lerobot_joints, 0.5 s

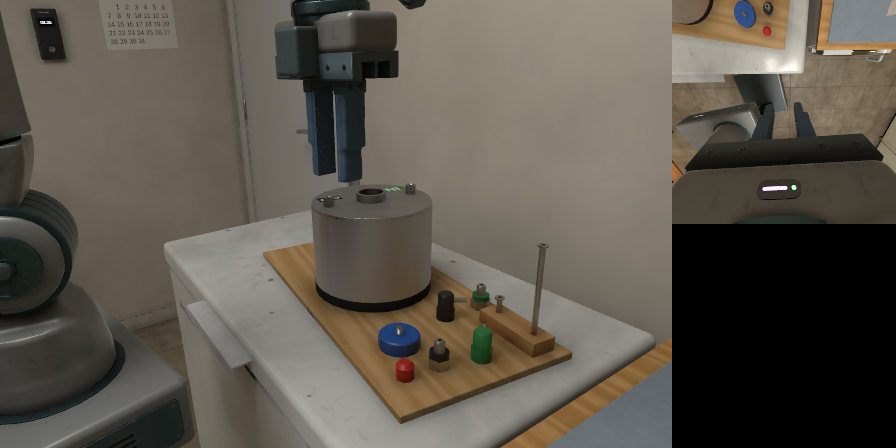R joints 21 -5 -30 111 -3 73 -43, 271 -286 325, 0 0 -100, -13 -99 0, 28. Torso joints 534. Camera -22 -591 416, 65 69 -33, 72 -70 -4
{"j1.pos": 20.9, "j2.pos": -4.9, "j3.pos": -30.4, "j4.pos": 111.5, "j5.pos": -2.8, "j6.pos": 73.0, "j7.pos": -42.8, "grip.pos": 25, "t1.pos": 534.0}

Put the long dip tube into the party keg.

{"j1.pos": 17.6, "j2.pos": 9.0, "j3.pos": -26.7, "j4.pos": 95.7, "j5.pos": 4.4, "j6.pos": 76.8, "j7.pos": -27.0, "grip.pos": 25, "t1.pos": 533.9}
